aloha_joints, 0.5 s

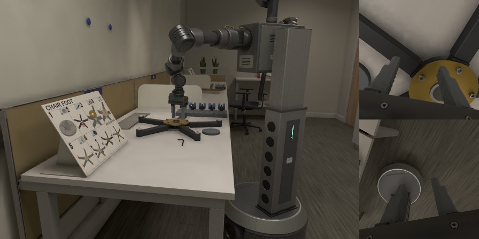R joints 121 40 -116 123 -73 16 -16, 451 -280 334, 1 0 -100, 10 -100 0, 38. L joints 86 107 -126 123 -55 -20 35, 160 558 96, 0 1 -100, 90 43 0, 59. Torso joints 793. Base. Camera -1134 1202 429, 87 -44 -24, -45 -89 0
[1.505, 1.868, -2.207, 2.150, -0.954, -0.349, 0.606, 0.54, 2.110, 0.706, -2.033, 2.145, -1.272, 0.279, -0.281, 0.35, 0.793, 0.000, 0.000, 0.000]

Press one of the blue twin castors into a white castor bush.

[1.508, 1.447, -2.079, 1.927, -1.049, -0.207, 0.982, 0.54, 2.109, 0.707, -2.033, 2.145, -1.271, 0.279, -0.282, 0.35, 0.793, 0.000, 0.000, 0.000]
